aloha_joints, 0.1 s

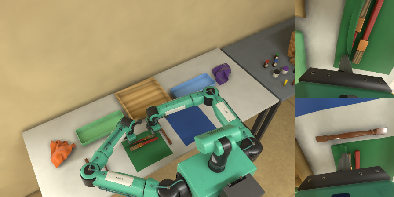R joints 92 7 -98 88 -88 84 -12, 554 76 26, 0 -2 -100, -100 -5 0, 0. L joints 88 50 -92 108 88 -87 -30, 562 245 29, 0 0 -100, -100 -5 0, 0. Torso joints 559. Base. Camera -326 536 1566, 58 -28 -77, -46 -89 -2
[1.539, 0.876, -1.608, 1.878, 1.527, -1.514, -0.518, 0.00, 1.612, 0.127, -1.704, 1.538, -1.535, 1.458, -0.211, 0.00, 0.559, 0.000, 0.000, 0.000]

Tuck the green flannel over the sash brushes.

[1.537, 0.889, -1.607, 1.905, 1.526, -1.516, -0.504, 0.00, 1.612, 0.132, -1.704, 1.562, -1.536, 1.458, -0.192, 0.00, 0.559, 0.000, 0.000, 0.000]
